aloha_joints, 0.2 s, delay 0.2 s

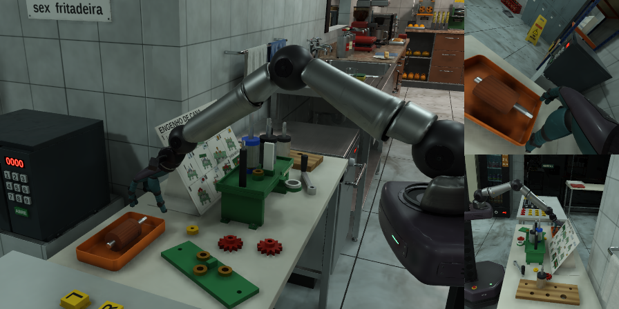R joints 31 69 9 57 -9 17 -3, 717 -300 816, -1 0 -100, 94 -35 -1, 85, tips 15 -3 125, 24 96 125, 6 97 126, -10 40 66, -22 39 59. Torso joints 692. Base. Camera 418 806 1380, 5 -94 -34, -100 -6 1
[0.536, 1.211, 0.149, 0.998, -0.148, 0.301, -0.044, 0.88, 0.015, -0.003, 0.125, 0.024, 0.096, 0.125, 0.006, 0.097, 0.126, -0.010, 0.040, 0.066, -0.022, 0.039, 0.059, 0.692, 0.000, 0.000, 0.000]

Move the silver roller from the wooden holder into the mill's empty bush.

[0.686, 0.938, 0.199, 1.345, -0.166, 0.212, -0.126, 0.86, 0.015, -0.003, 0.124, 0.024, 0.095, 0.126, 0.006, 0.095, 0.126, -0.010, 0.040, 0.065, -0.021, 0.039, 0.059, 0.692, 0.000, 0.000, 0.000]
